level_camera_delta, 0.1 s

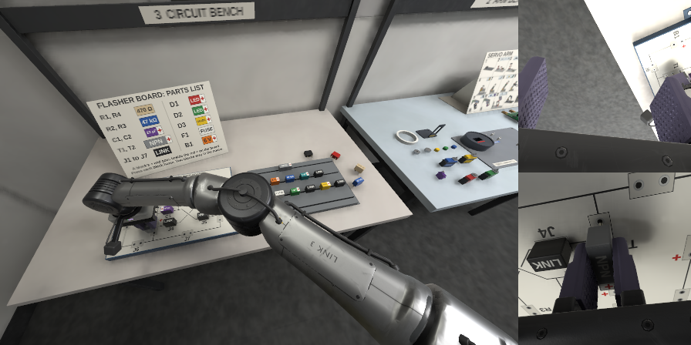R -342 517 209, 0 100 0, -98 0 -21, 17. L -564 295 66, 0 100 0, 43 0 90, 94. Base. Head -25 52. Camera 559, 0 79 62, 100 0 0

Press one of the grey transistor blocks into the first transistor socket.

R500506500500500500483 L500500500 B500500500
